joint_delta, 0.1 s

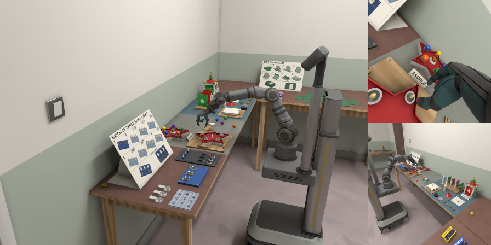R joints 17 22 38 83 -31 46 29, 583 101 891, 0 0 -100, 100 1 0, 19, tips 12 17 104, 12 62 105, 5 36 62. Torso joints 351. Base. Camera 26 1868 1640, 34 -87 -37, -93 -36 -1

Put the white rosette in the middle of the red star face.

R500499502490504510494501t500500500i500499500m500500500 B500500500
